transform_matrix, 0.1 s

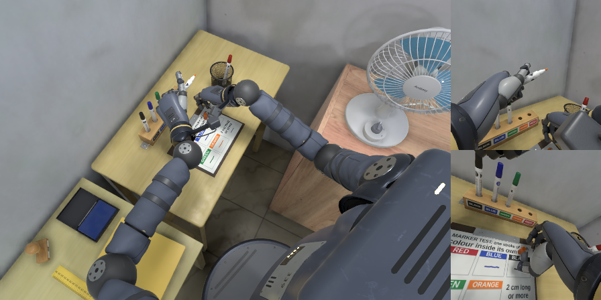R 591 -249 39, 7 18 -98, 100 -1 7, 14, tips 17 26 107, 17 67 108, 6 43 74, -10 41 66, -21 39 60. L 623 -191 173, 46 -70 -54, -83 -12 -55, 0, tips 63 -97 79, 23 -44 57, 5 -48 63, -12 -45 55, -29 -44 50. Base. Camera 192 112 869, 28 -34 -90, -72 -70 4
right matrix: -0.006 0.997 0.072 0.591 0.984 -0.007 0.175 -0.249 0.175 0.072 -0.982 0.039; gripper: 0.014; thumb: 0.017 0.026 0.107; index: 0.017 0.067 0.108; middle: 0.006 0.043 0.074; ring: -0.010 0.041 0.066; little: -0.021 0.039 0.060
left matrix: -0.323 -0.826 0.463 0.623 -0.705 -0.116 -0.700 -0.191 0.631 -0.552 -0.545 0.173; gripper: 0.000; thumb: 0.063 -0.097 0.079; index: 0.023 -0.044 0.057; middle: 0.005 -0.048 0.063; ring: -0.012 -0.045 0.055; little: -0.029 -0.044 0.050
base: 0.000 0.000 0.000

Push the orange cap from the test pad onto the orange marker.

right matrix: -0.006 0.997 0.073 0.592 0.984 -0.007 0.175 -0.249 0.175 0.073 -0.982 0.040; middle: 0.006 0.044 0.073; ring: -0.010 0.041 0.065; little: -0.021 0.039 0.059
left matrix: -0.323 -0.826 0.462 0.623 -0.705 -0.116 -0.700 -0.191 0.631 -0.552 -0.545 0.173; thumb: 0.062 -0.094 0.084; index: 0.023 -0.045 0.054; middle: 0.005 -0.049 0.059; ring: -0.012 -0.045 0.053; little: -0.030 -0.044 0.049
